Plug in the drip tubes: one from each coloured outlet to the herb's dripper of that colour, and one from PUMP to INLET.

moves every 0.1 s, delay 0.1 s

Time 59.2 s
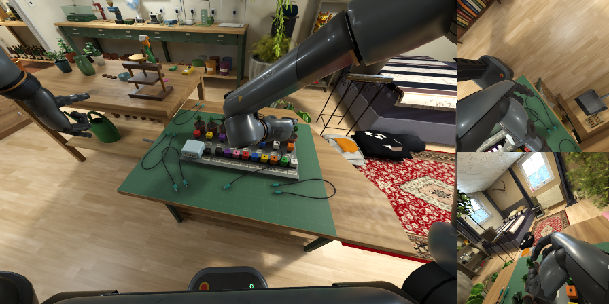C548 R547580357523539589596508472005t517531607i525562609m506544575r487540566e561498291 L394572348520557579505418558071t517513622i529395623m506457575r487460567e377530239 E499547

R525478474502512495500
R522483477502510496500
R517487482501508497500
R509493490500505498500
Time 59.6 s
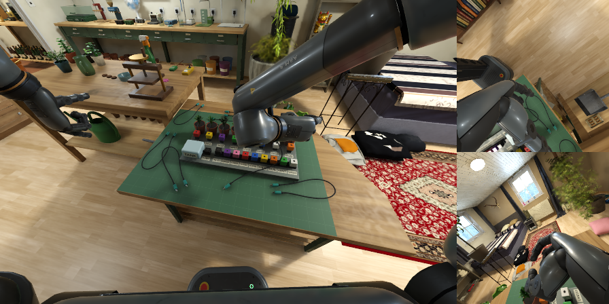C548 R557571347538535585591503458005t517531607i525562609m506544575r487540566e565494285 L394572348520557579505418558071t517513622i529395623m506457575r487460567e377530239 E499547

hold
hold
hold
R501500500 B499500499
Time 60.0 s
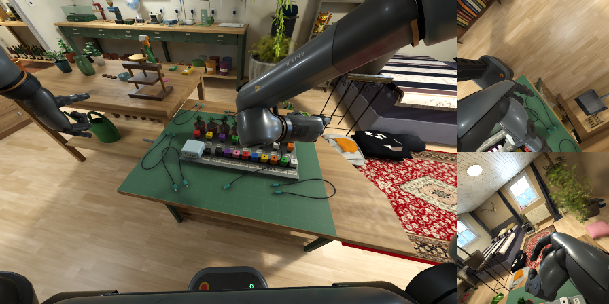C548 R559570345541535584589502455005t517531607i525562609m506544575r487540566e565494285 L394572348520558579505419558071t517513622i529395623m506457575r487460567e377530239 E499547

B493500490
B482500474
L502498498 B469501455
R502498496 L503497497 B460502441
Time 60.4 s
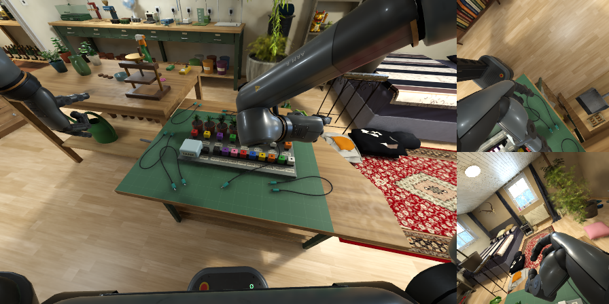C548 R559570345542535584589502455005t517531607i525562609m506544575r487540566e567494281 L394573348520558579505419558071t517513622i529395623m506457575r487460567e378530239 E499547

R503498495 B456503435
L501499499 B457503438
B462502448
B471501462
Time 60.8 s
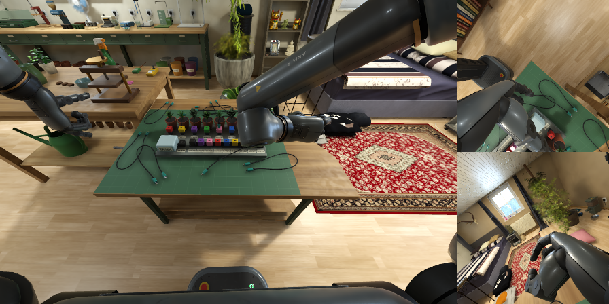C548 R559570345541535584589502455005t517531607i525562609m506544575r487540566e566494283 L395572348520557580505418558071t517513622i529395623m506457575r487460567e376531240 E499547

R498501502 L498501501 B483501479
R498501503 L498501501
L498501502
hold
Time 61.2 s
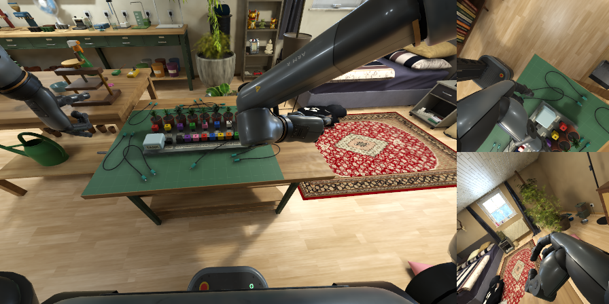C548 R559570345541535584590502455005t517531607i525562609m506544575r487540566e565494286 L394572348519557580505418557071t517513622i529395623m506457575r487460567e376530240 E499547

hold
hold
hold
hold
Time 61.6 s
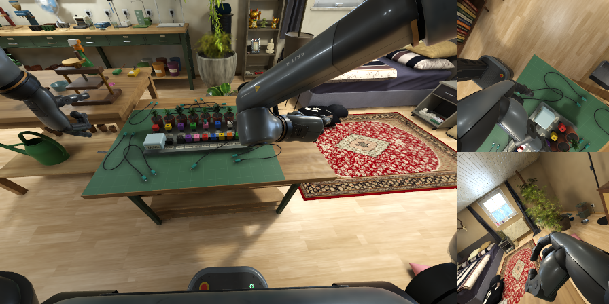C548 R559570345541535584589502455005t517531607i525562609m506544575r487540566e565494285 L394572348520557579505418558071t517513622i529395623m506457575r487460567e377530240 E499547

hold
hold
hold
L505502500498504500500t500495501i499510501
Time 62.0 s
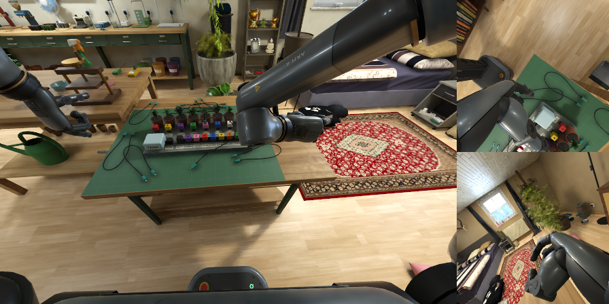C548 R559570345541535584589502455005t517531607i525562609m506544575r487540566e566494285 L394572348520558579505418558071t517513622i529395623m506457575r487460567e377530239 E499547

L510504500495509499500t500490502i499516501
L514506501493512499500t500489502i499515497
L517508501492515500500t500489499i499513489
L518509501491516500500t500489494i499512485
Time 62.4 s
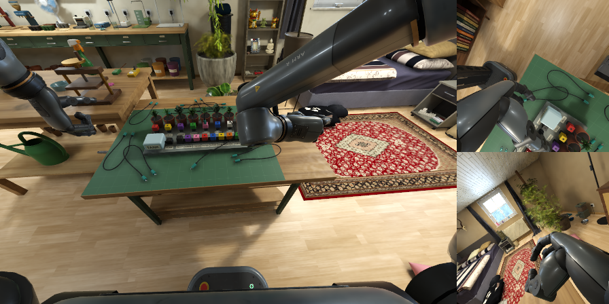C548 R559570345541535584589502455005t517531607i525562609m506544575r487540566e566494285 L399574348531563571513423563051t517503624i527413622m506457575r487460567e376533245 E499547

L518509501490516500500t500489490i499511489
L518509501491515501500t500488486i499510495
L518510501491515501500t500489489i499510499
L518510501491516501500t500490494i499505500
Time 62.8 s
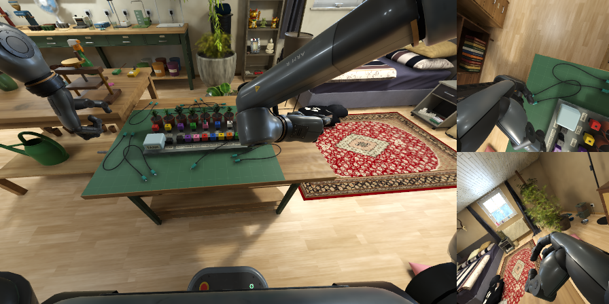C548 R559570345541535584589502455005t517531607i525562609m506544575r487540566e566494285 L408578347545572552530432568028t517486612i526428609m506457575r487460567e377537256 E499547

L518509501491516502500t500491498i499505500
L519509501491516503500t500491500i500502500
L519510501492515503500t500495498i499507497m500500499r500500499
L519511501492515503500t500503500i500502500m500499500r500500501
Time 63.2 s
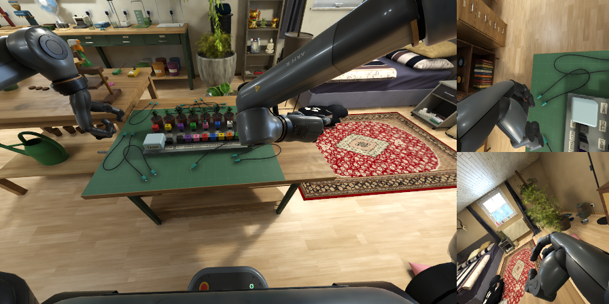C548 R559570345541535584589502455005t517531607i525562609m506544575r487540566e566494285 L416583347553579530548443567014t517475608i526434609m506457575r487460567e380541267 E499547

L518510501492516504500t500499500r500500501
L518510501492516504500m500500501
L519511502492515504500t500496500
L519511502492515505500t501492497i500508496m500500499r500500498e516499524
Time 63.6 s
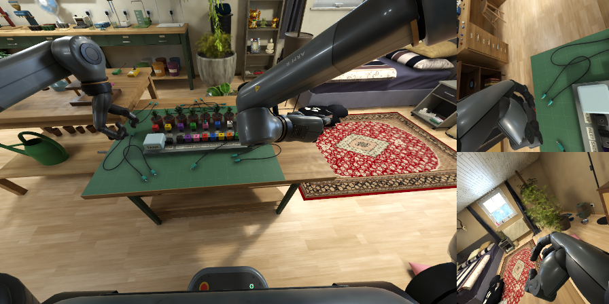C548 R559570345541535584589502455005t517531607i525562609m506544575r487540566e566494285 L424587346553585507566454559012t517474608i526435609m506456575r487460567e385543278 E499547

L519512501492516505500t500499500i500500499m500500499r500500499e517494522
L519511501493516506500i500498500m500501500e518493521
L519512501494516506500i500496502m500500501e518496520
L519512501494516506500e519495519
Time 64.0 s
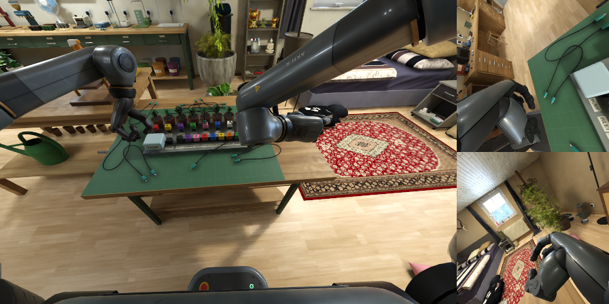C548 R559570345541535584589502455005t517531607i525562609m506544575r487540566e565494285 L432593346545588485582466546009t517472608i526436608m506457575r487460566e393541287 E499547

L519513501494516506500e522492520
L519512502494515507500e523491518
L519512502495515507500e524493518
L519513501495516508500e524497517
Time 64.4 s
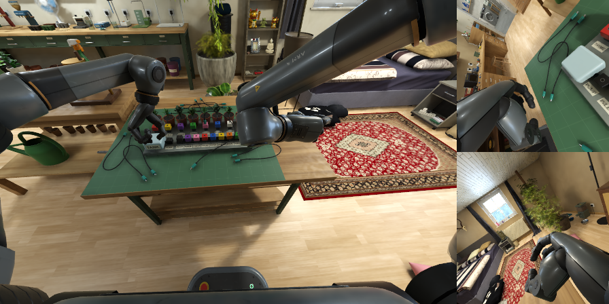C548 R559570345541535584589502455005t517531607i525562609m506544575r487540566e566494285 L439598346530590467594478527010t517472608i526436609m506456575r487460566e403538296 E499547

L519514501495516508500e525498516
L519514501496516508500e527495515
L520513501496516508500e529494514
L520514501496516508500e531494513
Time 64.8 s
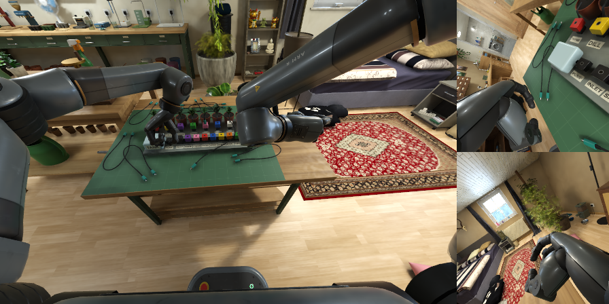C548 R559570345541535584589502455005t517531607i525562609m506544575r487540566e566494285 L447604346510589456599491505010t517472608i526436609m506456575r487460566e415536303 E499547

L520515501497516508500e532494512
L520514501498516508500e533493510
L520514501498516508500e534496509
L520514500498515509500e535498507
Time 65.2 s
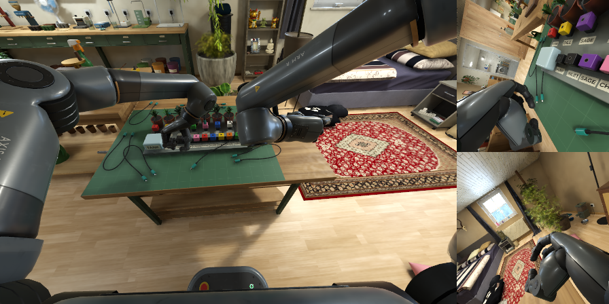C548 R559570345541535584589502455005t517531607i525562609m506544575r487540566e565494285 L454611347488587452598503481010t517472608i526436609m506456575r487460566e430534307 E499547

L519514501499515509500e536498506
L516512501499513507500e531497503
L512510500500510505500e523499502
L506506499500506503500
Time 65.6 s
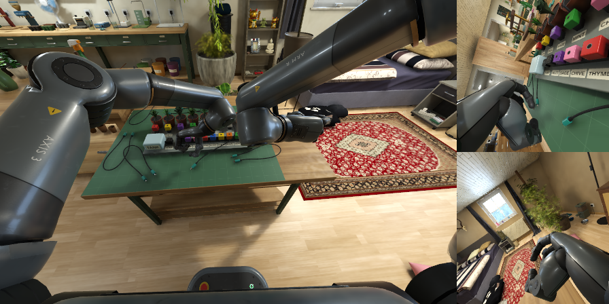C548 R559570345541535584589502455005t517531607i525562609m506544575r487540566e565494285 L461616347468583454591514461010t517472608i526436609m506456575r487460566e443534309 E499547

L502501500
hold
hold
L501505500503497498500
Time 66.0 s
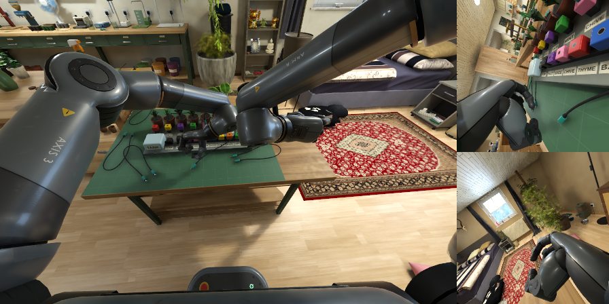C548 R559570345541535584589502455005t517531607i525562609m506544575r487540566e565494285 L462617347465582456589516457010t517472608i526436609m506456575r487460566e444534309 E499547

L502511499506495495500
L502513499507495494500
L502515499507496495500
L501521500505497497500
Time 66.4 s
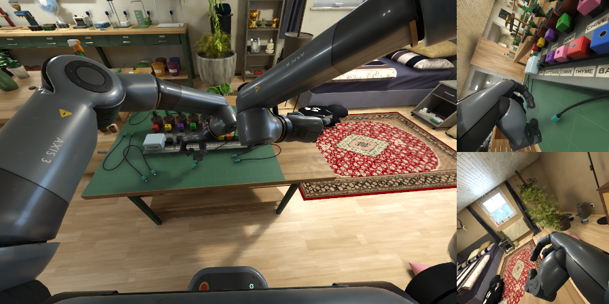C548 R559570345541535584589502455005t517531607i525562609m506544575r487540566e565494285 L463621347472587460592513463010t517472608i526436609m506456575r487460566e442535309 E499547

L501527500
L500526500
L500520500
L500514500
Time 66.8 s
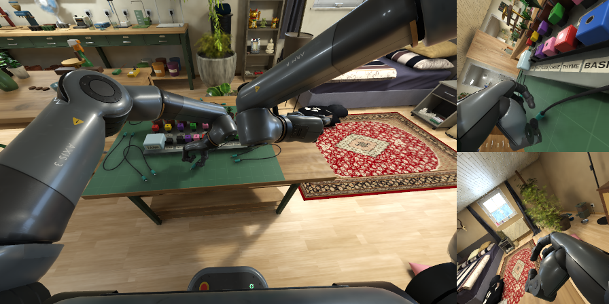C548 R559570345541535584589502455005t517531607i525562609m506544575r487540566e565494285 L463633347475589463593512466010t517472608i526436609m506456575r487460566e443542310 E499547

L500509500
L500505499
hold
hold
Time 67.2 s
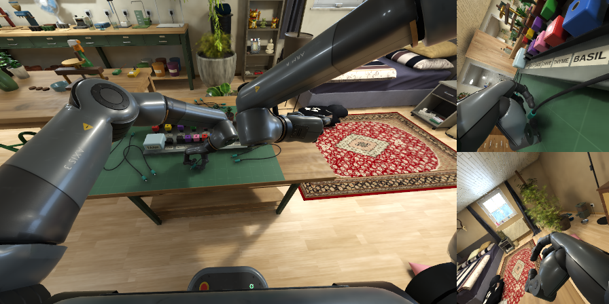C548 R559570345541535584589502455005t517531607i525562609m506544575r487540566e565494286 L464636347475590463593512466010t517472607i526436609m506456575r487460566e443544311 E499547

L499500500
L499498500
L500497500
hold
L500499499
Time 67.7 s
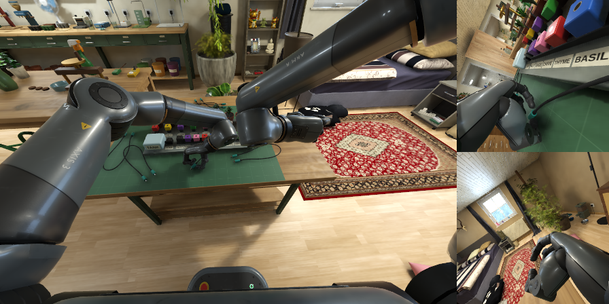C548 R559570345541535584589502455005t517531607i525562609m506544575r487540566e565494285 L464635347475590463593512466010t517472608i526436609m506456575r487460566e443543311 E499547

hold
Lt500497500i500503500
Lt500495500i500505500
Li500505500
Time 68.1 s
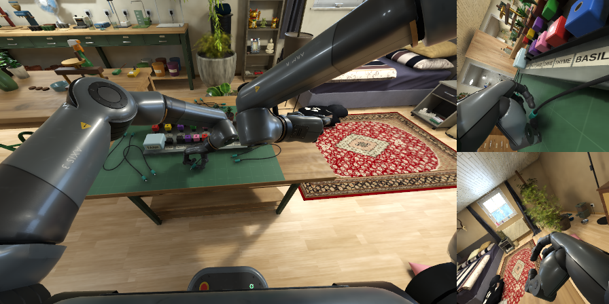C548 R559570345541535584589502455005t517531607i525562609m506544575r487540566e565494285 L463635347475589463593512466009t517472608i525436609m506456575r487460566e443543311 E499547

Li500505500
Li500505500
Lt500498500i500505500
Lt500499499i500502499m500500499
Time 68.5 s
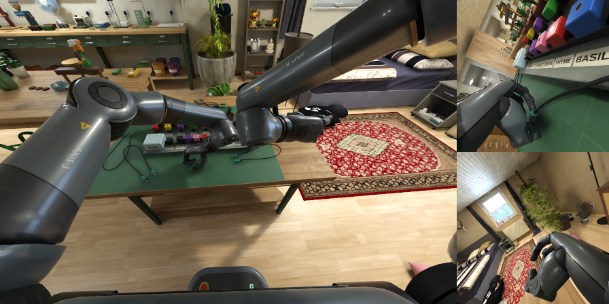C548 R559570345541535584589502455005t517531607i525562609m506544575r487540566e565494285 L463635347475589463593512466002t517468608i525443609m506456575r487460566e443543311 E499547

Lt501492496i499507495m500500497r500500498
Lt502486492i499512491r500500497
Lt503485492i499514490m500500497
Lt503485493i499516490m500500497r500500497
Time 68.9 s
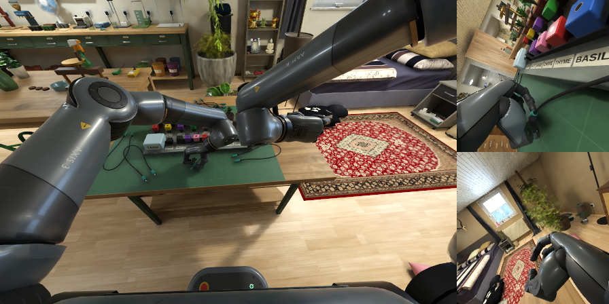C548 R559570345541535584589502455005t517531607i525562609m506544575r487540566e565494285 L463635347475589463593512466000t516466606i525444609m506456573r487460564e443543311 E499547

Lm500500497r500500497
Lm500500497
Lt505486494m500500497r500500497
hold
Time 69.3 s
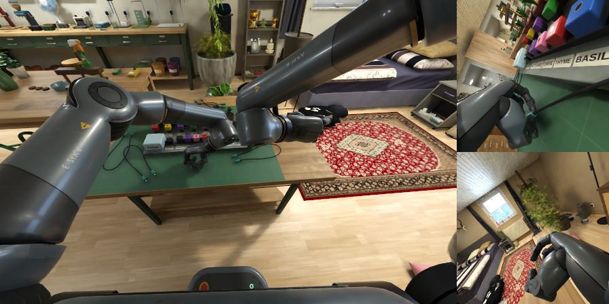C548 R559570345541535584589502455005t517531607i525562609m506544575r487540566e565494285 L463635347475589463593512466000t515465606i525445609m506456569r487460561e443543311 E499547

Li499515489m500500497r500499497
hold
Lt504489496i499512492
Lt502496499i500504498m500500501r500500501
Lt500501500i500499500m500500502r500501501
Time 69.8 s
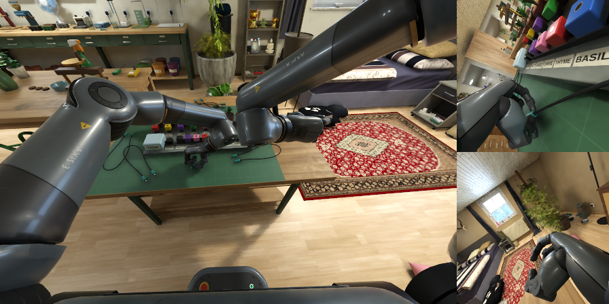C548 R559570345541535584589502455005t517531607i525562609m506544575r487540566e565494285 L463635347475589463593512466000t515465606i525445609m506456566r487459558e443543311 E499547

Lt500501500i500499500r500501501
Lt500502500i500498500
Lt500502499i500498499
Lt501506500i501493499m500500501r500500502
